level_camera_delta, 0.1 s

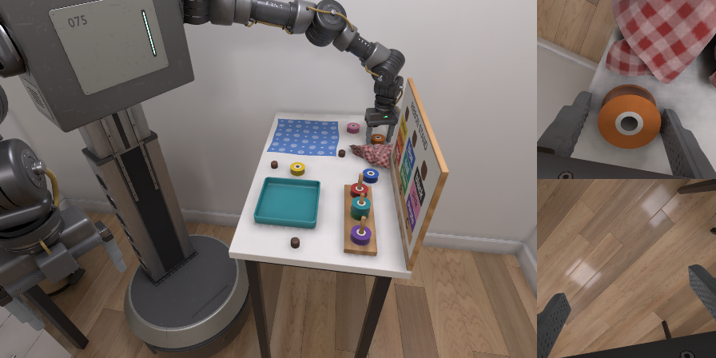R -298 403 258, 0 100 0, 68 0 73, 110. L 368 658 1006, 0 100 0, -100 0 -4, 64. Base. Camera 1451, -4 63 77, 100 6 0

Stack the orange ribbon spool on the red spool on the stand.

R500500500500500500500 L500500500500500500496 B500500500
